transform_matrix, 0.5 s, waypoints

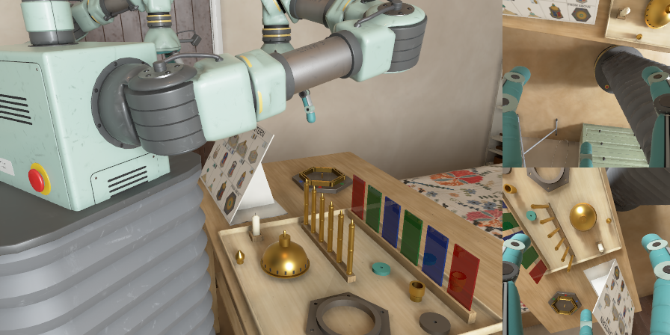R 431 -137 1167, 0 0 -100, 0 100 0, 142, tips 0 -82 147, 71 41 147, -71 41 147. L 412 189 1202, 0 0 -100, 0 -100 0, 142, tips 0 82 147, 71 -41 147, -71 -41 147. Base. Camera -312 -604 1371, 75 55 -35, 58 -81 -4
right matrix: -1.000 0.000 -0.002 0.431 0.000 1.000 0.000 -0.137 0.002 0.000 -1.000 1.167; gripper: 0.142; thumb: 0.000 -0.082 0.147; index: 0.071 0.041 0.147; middle: -0.071 0.041 0.147
left matrix: 1.000 0.001 -0.002 0.412 0.001 -1.000 0.000 0.189 -0.002 0.000 -1.000 1.202; gripper: 0.142; thumb: 0.000 0.082 0.147; index: 0.071 -0.041 0.147; middle: -0.071 -0.041 0.147
base: 0.000 0.000 0.000

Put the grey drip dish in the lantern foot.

right matrix: -0.996 -0.085 -0.003 0.425 -0.085 0.996 -0.002 -0.197 0.004 -0.001 -1.000 1.134; gripper: 0.121; thumb: 0.000 -0.069 0.146; index: 0.059 0.034 0.147; middle: -0.059 0.034 0.147
left matrix: 0.969 -0.246 -0.005 0.411 -0.246 -0.969 -0.001 0.189 -0.004 0.002 -1.000 1.203
